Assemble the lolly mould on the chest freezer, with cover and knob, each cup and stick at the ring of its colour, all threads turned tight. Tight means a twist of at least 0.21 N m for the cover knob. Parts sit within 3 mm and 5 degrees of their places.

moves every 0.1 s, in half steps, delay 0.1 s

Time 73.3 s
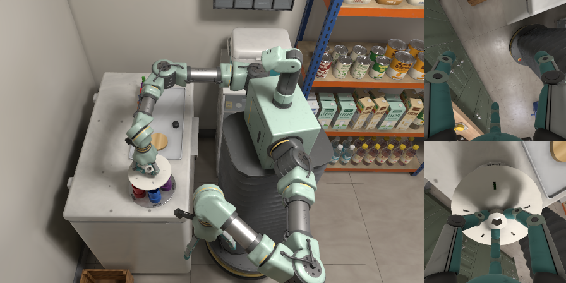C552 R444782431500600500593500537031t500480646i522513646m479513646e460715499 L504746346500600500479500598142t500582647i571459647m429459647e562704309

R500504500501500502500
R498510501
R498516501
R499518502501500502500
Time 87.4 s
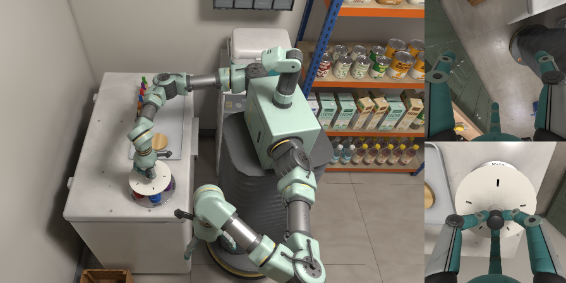C552 R444787431500600500455500411024t500480645i518511645m483510646e461731499 L504746345500600500479500598142t500582647i571459647m429459647e562704309

hold
hold
Rt500513494i484489491m516490491
R503498503t500501500i499500500m501500500
Rt500499500i501501500m499501500
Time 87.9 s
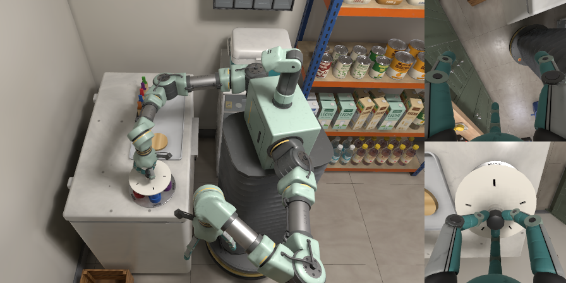C552 R444787431500600500449500414025t500480645i518511646m483510646e461732500 L504746345500600500479500598142t500582647i571459647m429459647e562704309

R503496503t500497500i502501500m498501500
R503496503500488500500t500496500i502501500m498501500
R503494503500474500500t500492500i506503500m492503500
R502494501500448500500t500493501i507503500m491504500
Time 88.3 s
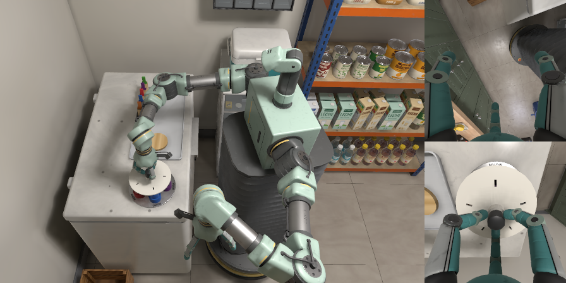C552 R444787431500600500452500412033t500476645i521513646m480513646e461731499 L504746345500600500479500598142t500582647i571459647m429459647e562704309

R502496501500422500500m494503500
R502496501500394500500t500498501
R502498501500374500500
R501496502498364501500t500499500
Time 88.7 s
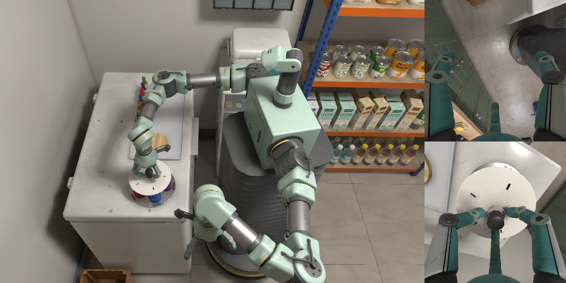C552 R444787431500600501500501400046t500470646i527516646m473516646e460728499 L504746345500600500479500598142t500582647i571459647m429459647e562704309

R501498504498360501500t500499500
R501496504500358500500
R503498503500358500500
R502496501500358500500
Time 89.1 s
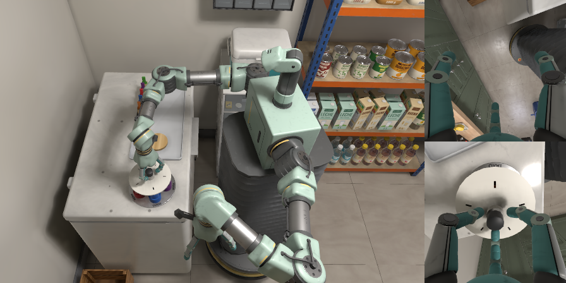C552 R444787431500600500568500427047t500469646i528516646m473516646e460723500 L504746345500600500479500598142t500582647i571459647m429459647e562704309

R502498501500358500500
R501496502500358500500
R501498504500358500500
R501496504498360501500
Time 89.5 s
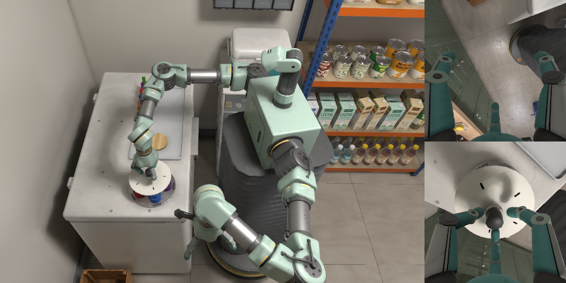C552 R444787431500600501599500516047t500469646i528516646m473516646e460717498 L504746345500600500479500598142t500582647i571459647m429459647e562704309

R503498503498360501500
R503496503500358500500
R503498503500358500500
R501496502500358500500
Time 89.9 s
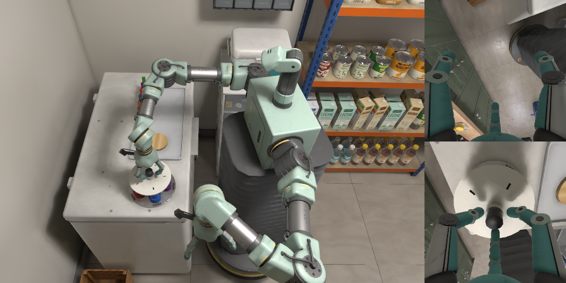C552 R444787431500600500552500586047t500469646i528516646m473516646e461713498 L504746345500600500479500598142t500582647i571459647m429459647e562704309

R501498502500360500500
R501498502500358500500
R503498503500358500500
R503498503500358500500
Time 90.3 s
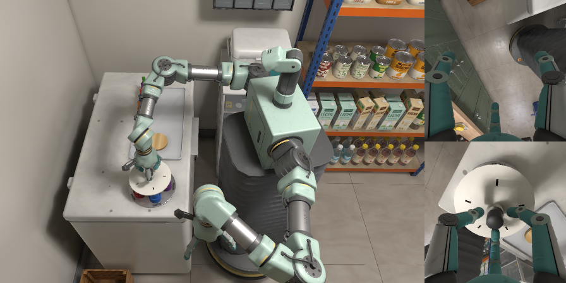C552 R444787431500600500468500595047t500469646i528516646m473516646e461710497 L504746345500600500479500598142t500582647i571459647m429459647e562704309

R503496503500358500500
R501496502500358500500
R502498501499360498500
R502498501499374498500
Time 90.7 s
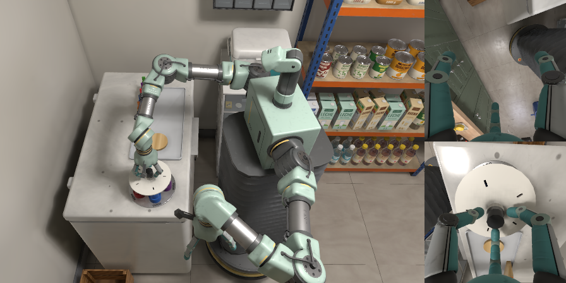C552 R444787431500600500407500536047t500469646i528516646m473516646e462707496 L504746345500600500479500598142t500582647i571459647m429459647e562704309

R501498504500392500500
R501496504498418501500
R501498504500440500500
R503498503500466500500
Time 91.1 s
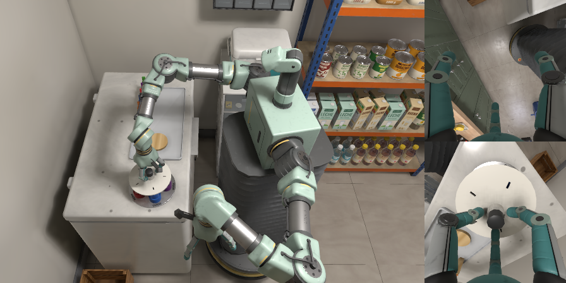C552 R444787431500600500403500474047t500469646i528516646m473516646e462705496 L504746345500600500479500598142t500582647i571459647m429459647e562704309

hold
hold
hold
R501494502t500504500i498498500m503498500
R500492500t500511500i491495500m509494500
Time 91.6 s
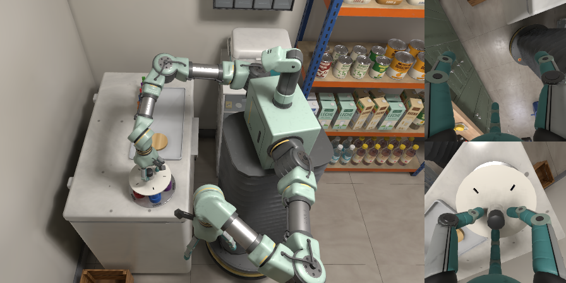C552 R444787431500600500407500464047t500469646i528516646m473516646e462705496 L504746345500600500479500598142t500582647i571459647m429459647e562704309

hold
R502498501500502500500t500504499i495497499m505497498
R502502501500514500500t500512494i484491492m516491491
R501504502500532500500t500522489i474485484m527485483
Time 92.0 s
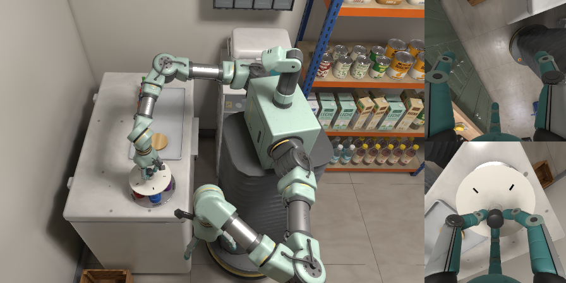C552 R444786431500600500406500465030t500477646i520511646m480511646e462705495 L504746345500600500479500598142t500582647i571459647m429459647e562704309

R501502502500558500500t500522489i474485484m527484483
R502500501498582501500m525485484e497518503
R502500501498606501500t500523487i472485481m528484481
R502500501500626500500t500526485i469483478m531482478
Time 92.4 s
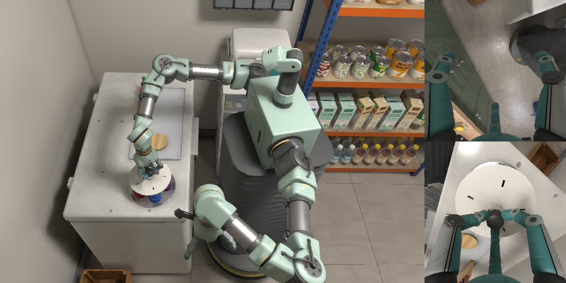C552 R444787431500600500400500502025t500479645i518510644m482510645e462706495 L504746345500600500479500598142t500582647i571459647m429459647e562704309

R501500502500636500500t500527484i468482476m532481476
R501500502500640500500
R501500502501640502500
R501500502500642500500
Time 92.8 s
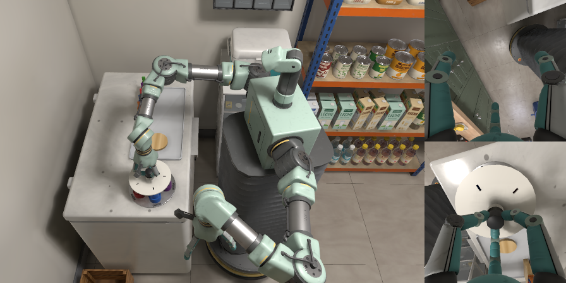C552 R444787430500600500433500574025t500480645i518511644m482510644e461708497 L504746345500600500479500598142t500582647i571459647m429459647e562704309

R501500502500642500500
R501500504500642500500
R501500504500640500500
R501500504500640500500
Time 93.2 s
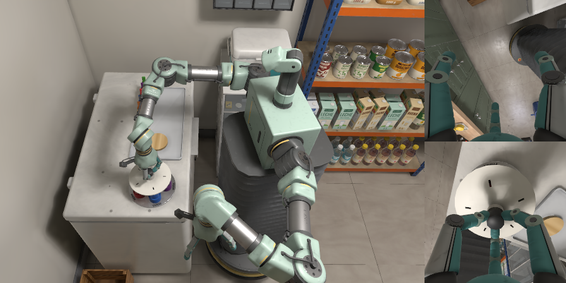C552 R444787430500600500513500599025t500480645i518511644m482510644e461711497 L504746345500600500479500598142t500582647i571459647m429459647e562704309

R501500504500640500500e497528503
R501500504500642500500
R501500504500642500500
R501500504500642500500
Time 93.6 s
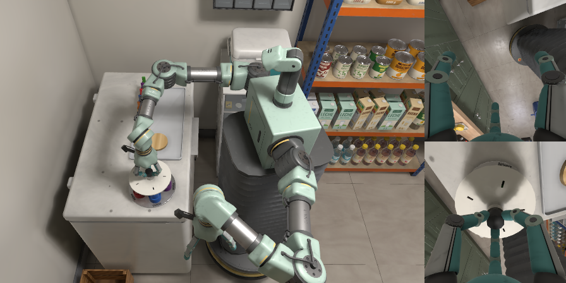C552 R444787430500600500584500554025t500480645i518511644m482510644e461715498 L504746345500600500479500598142t500582647i571459647m429459647e562704309

R503500503500640500500
R503500503500640500500
R503500503502640499500
R503500503502642499500
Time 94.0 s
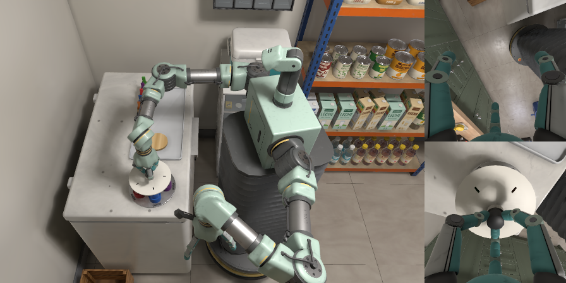C552 R444787430500600500596500472025t500480645i518511644m482510644e460719499 L504746345500600500479500598142t500582647i571459647m429459647e562704309

R502500501500642500500
R502500501500642500500
R502500501500640500500
R502500501500638500500
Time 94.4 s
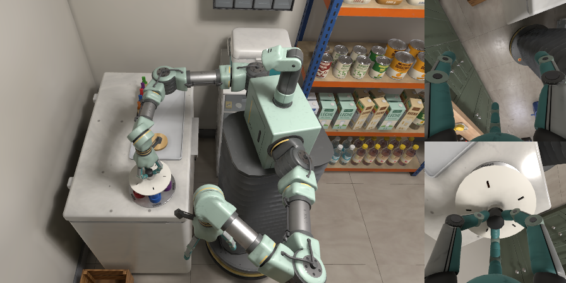C552 R444787431500600500540500409025t500480645i518510644m482510644e460723499 L504746345500600500479500598142t500582647i571459647m429459647e562704309

R502500501500624500500
R502500501500608500500
R502500501500582500500
R502500501500560500500
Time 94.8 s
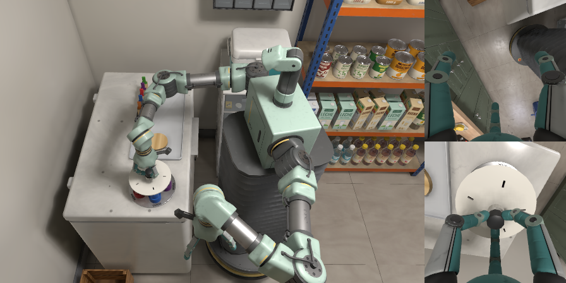C552 R444787431500600500468501405025t500480645i518510644m482510644e461728499 L504746345500600500479500598142t500582647i571459647m429459647e562704309

R502500501500534500500
hold
hold
hold
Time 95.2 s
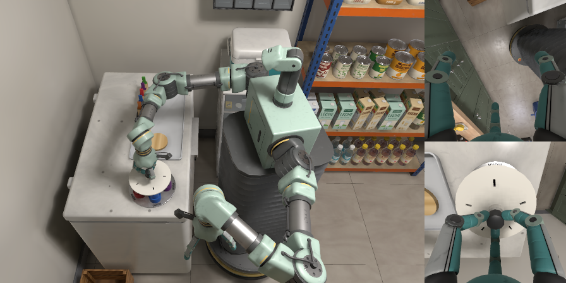C552 R444787431501600500449501414025t500480645i518510644m482510644e461730499 L504746345500600500479500598142t500582647i571459647m429459647e562704309

R502498501t500521489i475485483m525485484
R502496501t500507497i491494496m509495496
Rt500499500i501500500m499500500
R502496501t500498500i501501500m499501500
R502494501498488501500t500498500i502502500m498501500
R503494503498474501500t500497500i503502500m497502500
R503494503500448500500t500492501i507504501m493505501
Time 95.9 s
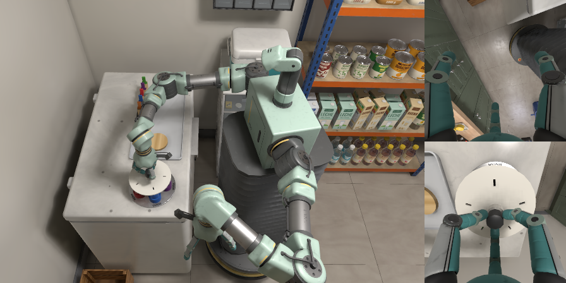C552 R444787430501600500452500412031t500476645i520512645m479511645e461730499 L504746345500600500479500598142t500582647i571459647m429459647e562704309

R501496504500422500500t500492501
R501496502500394500500i505503501
R501498502500374500500m497502501e499478498
R502496501500364500500
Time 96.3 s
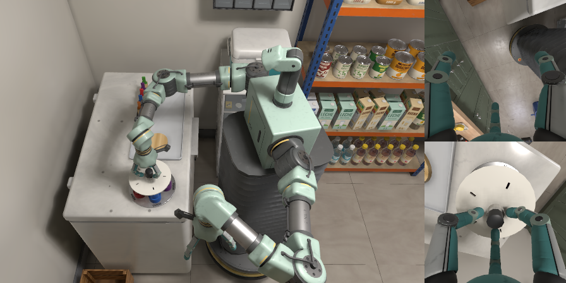C552 R444786430500600500500500400046t500468646i527515646m473515646e460727499 L504746345500600500479500598142t500582647i571459647m429459647e562704309

R502498501500360500500
R502494501498358501500
R501496504498358501500
R503498503500358500500
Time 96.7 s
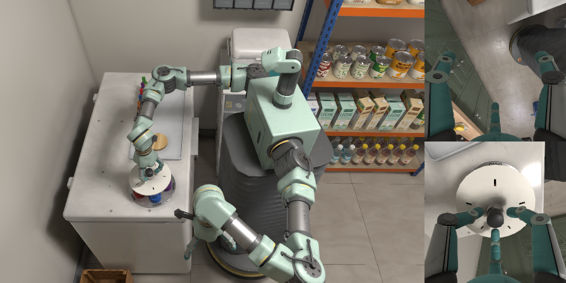C552 R444786430500600500576500435048t500468646i527516646m472516647e460722499 L504746345500600500479500598142t500582647i571459647m429459647e562704309

R501498504500360500500
R502498501500358500500
R501498504500358500500
R503498503500358500500
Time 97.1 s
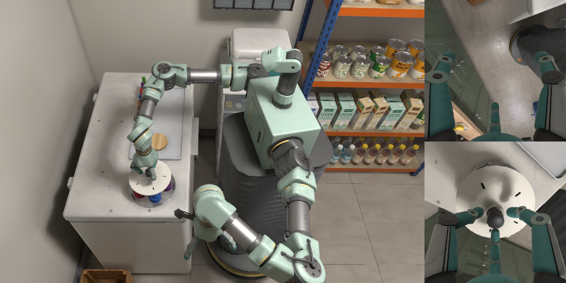C552 R444786430500600500600500505048t500468646i527516646m472516647e460717498 L504746345500600500479500598142t500582647i571459647m429459647e562704309

R501496504500360500500
R503496503500360500500
R501496502498358501500
R503498503498358501500
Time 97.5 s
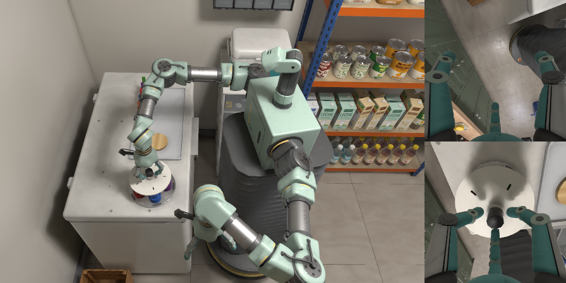C552 R444786431500600501552500585048t500468646i527516646m472516647e461713498 L504746345500600500479500598142t500582647i571459647m429459647e562704309

R502498501500358500500
R503498503500358500500
R502498501500358500500
R501498504500358500500
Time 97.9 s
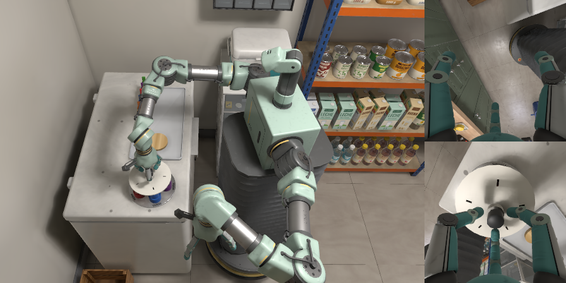C552 R444786430500600500468500595048t500468646i527516646m472516647e461709497 L504746345500600500479500598142t500582647i571459647m429459647e562704309

R501496502500358500500
R501496504500358500500
R503498503500362500500
R503498503500374500500
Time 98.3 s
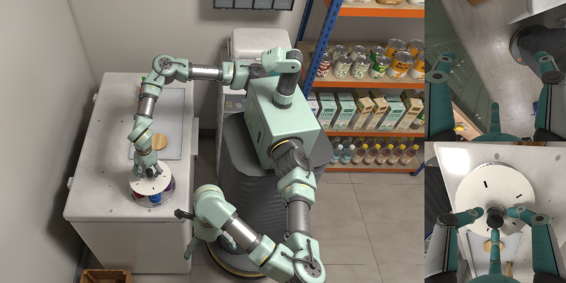C552 R444786430500600500407500536048t500468646i527516646m472516647e462707496 L504746345500600500479500598142t500582647i571459647m429459647e562704309

R502498501500392500500
R501496502500416500500
R501498502500440500500
R501498504500466500500
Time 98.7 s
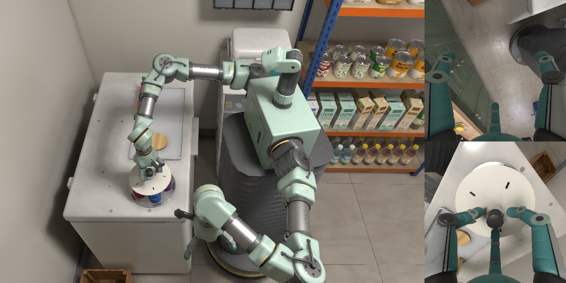C552 R444786430500600500404500474048t500468646i527516646m472516647e462705495 L504746345500600500479500598142t500582647i571459647m429459647e562704309

hold
hold
hold
R502496501t500504500i498499501m504498500
R504496501t500511500i491495501m510494500
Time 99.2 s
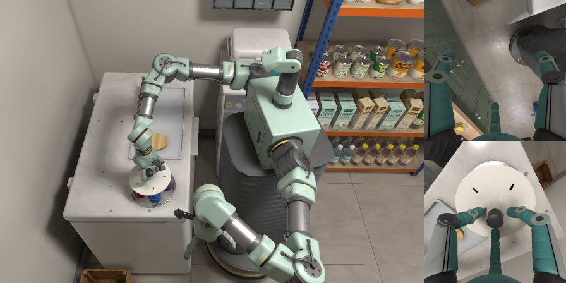C552 R444786431500600500407500464048t500468646i527516646m472516647e462705495 L504746345500600500479500598142t500582647i571459647m429459647e562704309

R504498501t500511500i490494500
R505500503500502500500t500507498i490494496m510494496
R503504503500514500500t500500501i497498500m501499500
R503504503500532500500t500509497i490494496m512493495
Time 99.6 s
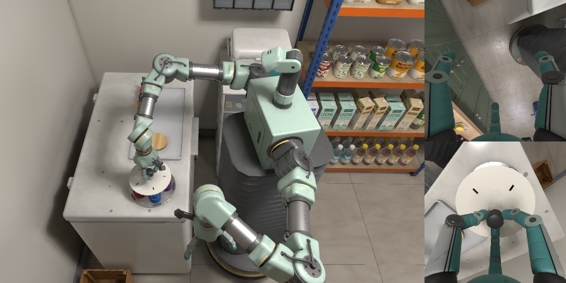C552 R444787430500600500406500465029t500478646i519511646m480511646e462705495 L504746345500600500479500598142t500582647i571459647m429459647e562704309

R503502503500558500500t500520491i476487487m525485486
R503502503500582500500t500529482i465481473m535479473
R502500501498606501500t500524486i469484478m530480478
R501498502498626501500t500520489i473486482m526482482e495524504
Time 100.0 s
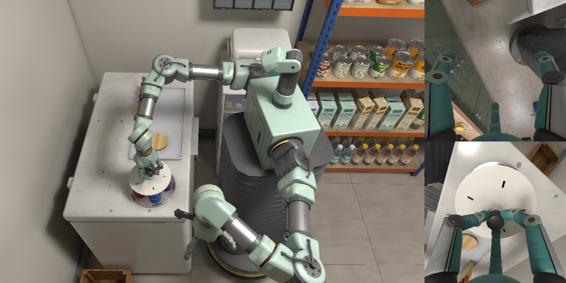C552 R444787430500600500400500501024t500481645i518509645m483512646e462706495 L504746345500600500479500598142t500582647i571459647m429459647e562704309

R501498504498636501500t500515493i479490488m519485488
R501498504500640500500t500514493i480491489m518485489
R503498503500640500500t500516493i478490488m520484488
R503498503500642500500t500519491i475489486m523483485
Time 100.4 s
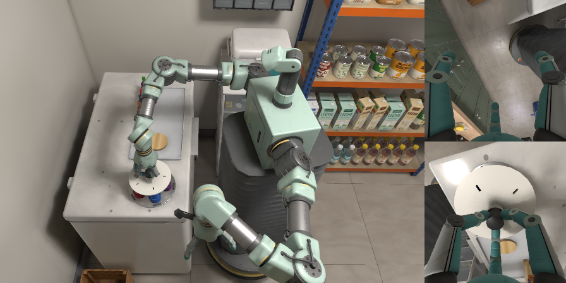C552 R444787430500600500433500574025t500480645i518509645m482511646e461709497 L504746345500600500479500598142t500582647i571459647m429459647e562704309

R503498503500642500500t500522488i472487482m527481481
R505498503500642500500t500523488i471487481
R505498503500640500500t500522488i471487482
R505498503500640500500i472488482
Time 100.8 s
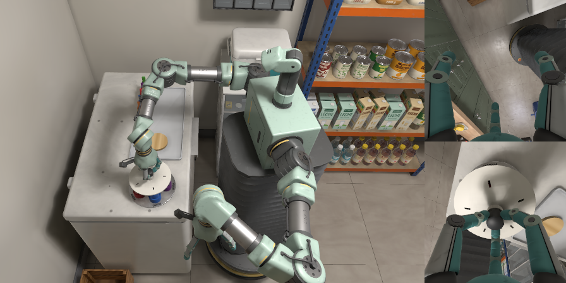C552 R444787430500600500513500599025t500480645i518509645m482511646e461712497 L504746345500600500479500598142t500582647i571459647m429459647e562704309

R504498501500640500500m526481482
R504498501500642500500
R504498501501640502500
R504498501501640502500
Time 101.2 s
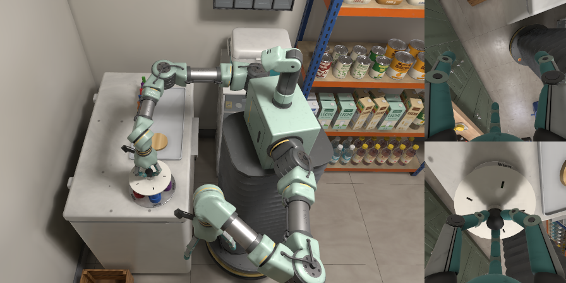C552 R444788431500600500584500554025t500480645i518509645m482511646e461715498 L504746345500600500479500598142t500582647i571459647m429459647e562704309

R504498501500640500500
R504498501500642500500i471488482m526480481
R502498501500642500500
R502498501500640500500
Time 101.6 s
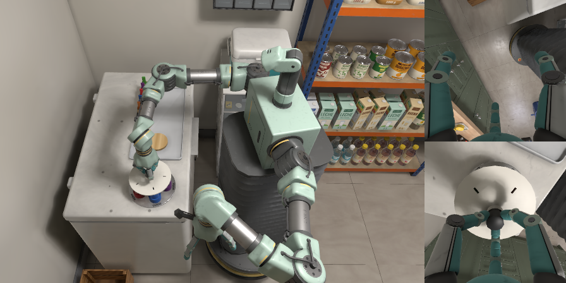C552 R444788431500600500596500471025t500480645i517509645m482511646e460719499 L504746345500600500479500598142t500582647i571459647m429459647e562704309

R502498499500640500500
R502498499500640500500
R502498499500642500500e501536498
R502498501500638500500
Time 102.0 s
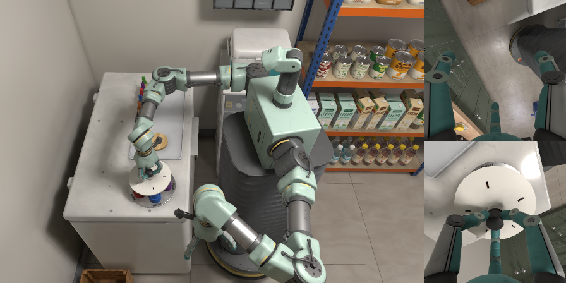C552 R444788431500600500541500409025t500480645i517509645m482510646e460723499 L504746345500600500479500598142t500582647i571459647m429459647e562704309

R501498502500626500500
R501498502500608500500
R501498502500582500500t500520490i474490485m524482484
R501498502500560500500t500517492i478492488m520484487
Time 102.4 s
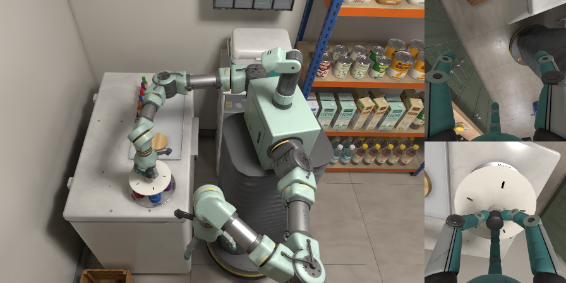C552 R444788430500600500468500405025t500480645i517509645m482510646e460729499 L504746345500600500479500598142t500582647i571459647m429459647e562705309

R501498502500534500500t500515493i480493490m519485489
hold
Rt500518491i478491487m522484486
Rt500521489i475489485m525482483
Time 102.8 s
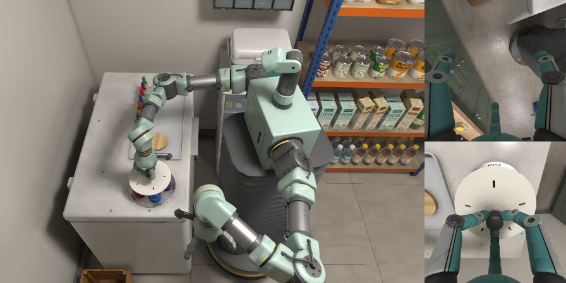C552 R444788430500600500449501414025t500479646i517510645m481510646e461731499 L504746345500600500479500598142t500582647i571459647m429459647e562705309

Rt500523488i473488483m528481481
Rt500517492i479491488m521485487
R501496504t500506498i492497497m508495497
Rt500499500i501500500m499500500
R501494504t500498500i502501500m498501500
R501494502500498500500t500497500i502502500m497501500
R501494502500490500500t500496500i503502500m497502500
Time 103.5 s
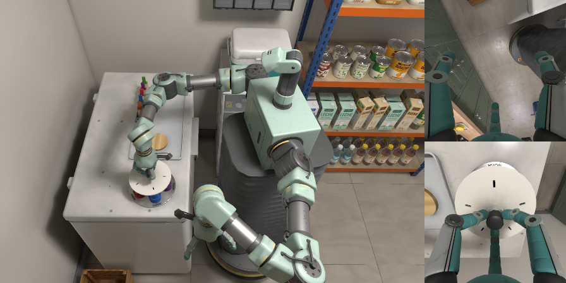C552 R444787430500600500449501414030t500477646i519511646m479511646e461730499 L504746345500600500479500598142t500582647i571459647m429459647e562705309

R502494501500474500500t500492500i508505500m494504500
R503496503498448501500i507504500
R503496503498422501500
R503496503500394500500
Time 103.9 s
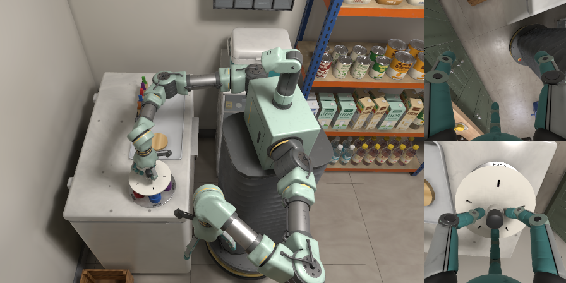C552 R444787430500600500467500405045t500469646i526515646m474515646e460729499 L504746345500600500479500598142t500582647i571459647m429459647e562705309

R502496501500376500500
R502498501500364500500
R501498502500360500500
R501498504500358500500
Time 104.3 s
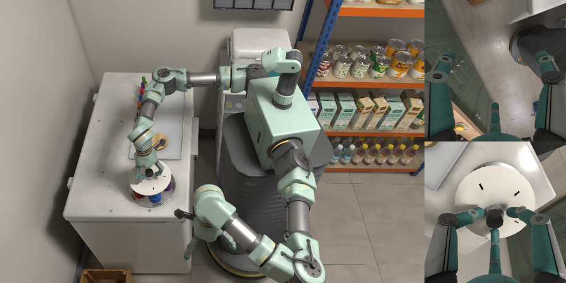C552 R444787430500600500541500409047t500469646i527516646m473515646e460724499 L504746345500600500479500598142t500582647i571459647m429459647e562705309

R501496504500358500500
R503496503500358500500
R502496501500358500500
R502498501500358500500
